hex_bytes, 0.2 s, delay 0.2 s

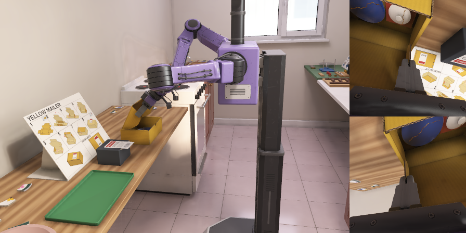R -152 439 1661, -66 73 18, -31 -4 -95, 2. L -198 439 1470, -67 73 14, -16 5 -99, 2. Base. Camera 1439, -1 30 95, 100 5 0

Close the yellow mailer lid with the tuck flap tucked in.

8977FA80B7D46B981CFFF8A48118078256BC7EFFFF800800800
